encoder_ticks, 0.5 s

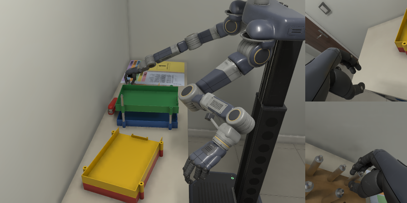R joints 34 59 -93 30 35 -19 50, 707 -376 58, 20 -6 -98, 94 -26 21, 12, tips 15 32 124, 24 60 126, 6 58 126, -10 40 66, -21 39 59. L joints 19 51 84 101 -6 -90 -74, 305 599 222, 14 10 -99, -81 -57 -17, 28, tips 15 -25 124, 24 -68 125, 6 -69 125, -10 -40 66, -22 -39 60. Torso joints 754. Base. Camera 384 1202 868, 9 -85 -52, -99 -10 0
2437,2724,989,2394,2449,1836,2612,12,15,32,124,24,60,126,6,58,126,-10,40,66,-21,39,59,2264,2627,3002,3202,1978,1023,1206,28,15,-25,124,24,-68,125,6,-69,125,-10,-40,66,-22,-39,60,754,0,0,2048

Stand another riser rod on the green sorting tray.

2426,2718,992,2374,2447,1849,2613,0,16,41,122,23,54,125,6,52,124,-10,40,65,-21,39,58,2263,2627,3002,3202,1978,1023,1207,28,15,-26,124,24,-68,125,6,-69,125,-10,-40,66,-22,-39,59,754,0,0,2048
